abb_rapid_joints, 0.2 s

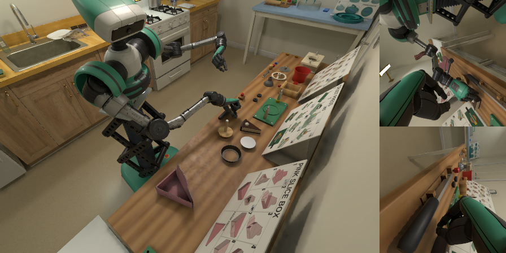R joints 53 5 -63 77 15 -53 -18, 595 108 910, 63 -22 -75, 33 94 0, 0, tips 15 40 124, 17 51 125, 6 44 72, -10 40 64, -21 39 58. L joints 24 58 0 91 123 -90 -140, 479 303 1083, 67 -58 -47, 66 75 2, 0, tips 15 -37 125, 16 -57 126, 6 -44 74, -10 -40 66, -21 -39 60. Torso joints 302. Base. Camera 568 -724 1658, -20 66 -72, 96 27 -2
T_ROB_R: MoveAbsJ [52.8,4.8,-62.6,76.9,15.0,-52.5,-18.5], vmax, fine, tool0;
T_ROB_R: g_MoveTo 0.0;
T_ROB_R: Set_thumb [15.0,40.0,124.1];
T_ROB_R: Set_index [16.7,50.8,125.2];
T_ROB_R: Set_middle [6.1,43.6,72.0];
T_ROB_R: Set_ring [-9.7,40.1,64.3];
T_ROB_R: Set_little [-21.0,39.0,57.7];
T_ROB_L: MoveAbsJ [24.3,57.7,0.2,91.0,123.5,-90.2,-140.3], vmax, fine, tool0;
T_ROB_L: g_MoveTo 0.0;
T_ROB_L: Set_thumb [15.3,-36.7,124.5];
T_ROB_L: Set_index [15.9,-57.1,125.6];
T_ROB_L: Set_middle [6.3,-43.7,74.2];
T_ROB_L: Set_ring [-9.8,-40.1,66.1];
T_ROB_L: Set_little [-21.5,-39.0,59.6];
Set_torso [301.6];
Set_base [0.0,0.0,0.0];

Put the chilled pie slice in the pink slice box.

T_ROB_R: MoveAbsJ [54.5,5.9,-61.8,78.6,18.7,-53.6,-21.2], vmax, fine, tool0;
T_ROB_R: g_MoveTo 14.6;
T_ROB_R: Set_thumb [15.0,19.9,125.2];
T_ROB_R: Set_index [15.3,71.4,127.3];
T_ROB_R: Set_middle [6.1,43.1,73.1];
T_ROB_R: Set_ring [-9.7,40.1,65.1];
T_ROB_R: Set_little [-20.6,39.0,58.8];
T_ROB_L: Set_thumb [15.6,-36.7,124.5];
T_ROB_L: Set_index [15.8,-57.7,125.6];
T_ROB_L: Set_middle [6.2,-43.7,73.9];
T_ROB_L: Set_ring [-9.8,-40.1,66.2];
T_ROB_L: Set_little [-21.3,-39.1,59.7];
Set_base [0.1,0.2,0.0];
